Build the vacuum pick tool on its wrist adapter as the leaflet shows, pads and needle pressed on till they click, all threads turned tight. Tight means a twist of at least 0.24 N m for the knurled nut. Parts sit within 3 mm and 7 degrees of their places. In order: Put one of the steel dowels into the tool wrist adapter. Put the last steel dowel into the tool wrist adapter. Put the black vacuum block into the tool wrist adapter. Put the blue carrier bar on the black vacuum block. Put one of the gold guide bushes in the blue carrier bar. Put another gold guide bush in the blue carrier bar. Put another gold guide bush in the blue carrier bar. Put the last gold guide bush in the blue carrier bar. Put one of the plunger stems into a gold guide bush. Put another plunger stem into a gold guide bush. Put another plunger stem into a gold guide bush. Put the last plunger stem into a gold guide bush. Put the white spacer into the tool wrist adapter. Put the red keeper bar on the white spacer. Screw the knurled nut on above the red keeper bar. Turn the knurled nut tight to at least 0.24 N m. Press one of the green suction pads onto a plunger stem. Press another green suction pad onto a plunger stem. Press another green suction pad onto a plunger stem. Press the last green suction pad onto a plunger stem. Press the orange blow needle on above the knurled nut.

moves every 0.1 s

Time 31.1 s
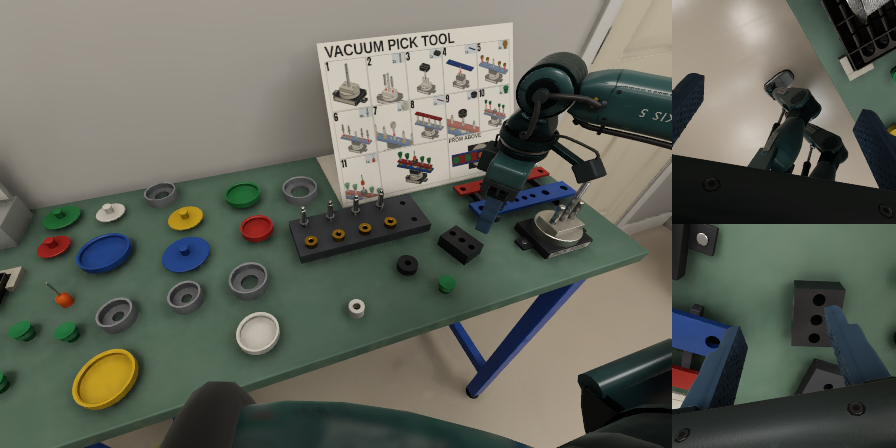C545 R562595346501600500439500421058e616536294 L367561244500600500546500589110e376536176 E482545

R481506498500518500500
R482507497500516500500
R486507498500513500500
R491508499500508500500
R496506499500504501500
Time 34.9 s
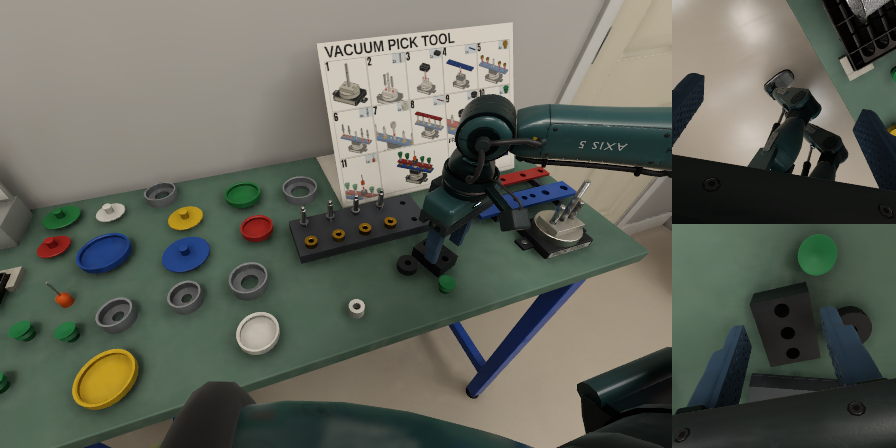C545 R542604336501600499420500439052e609537303 L367561244500600500546500589110e376536176 E482545

R500512500
R500515500
R500513500
R499508500
hold
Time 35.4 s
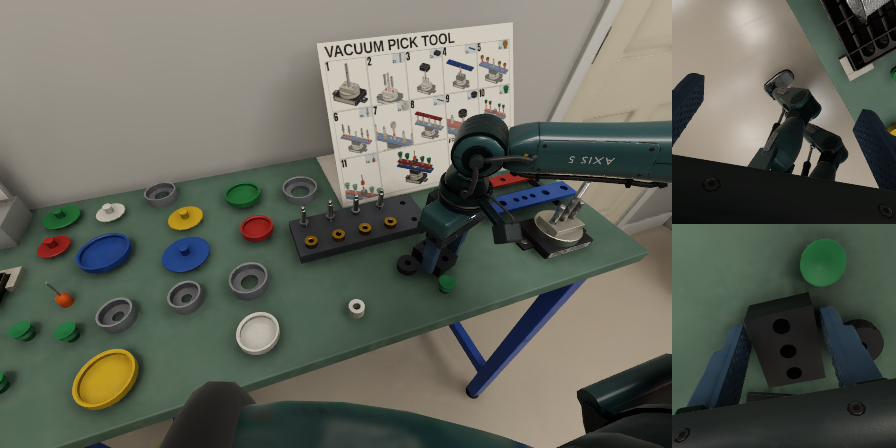C545 R542610336500600498420499439052e608539304 L367561244500600500546500589110e376536175 E482545

R500501500
hold
hold
R500500500500500500460
R500500500500500500460
R500500500500500500460
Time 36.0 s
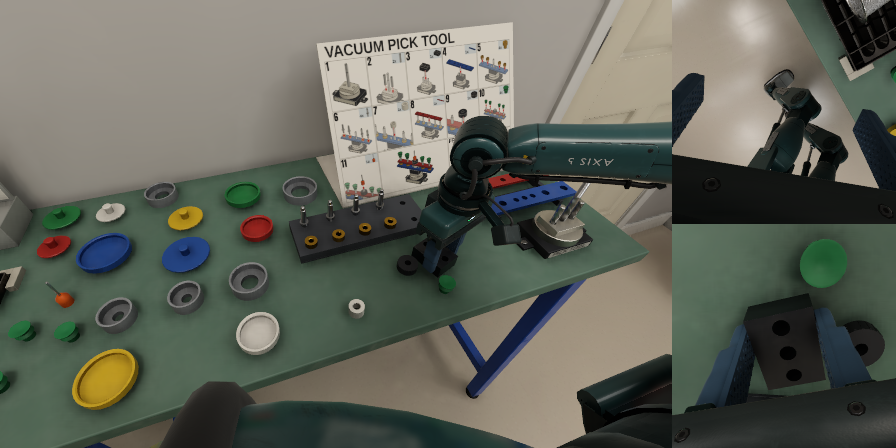C545 R542610336500600498421499439044e608539304 L367561244500600500546500589110e376536176 E482545

R500500500500500500490
R500497500500500500490
R500493500500500500490
R503484501500498500500
R509475502500495500500
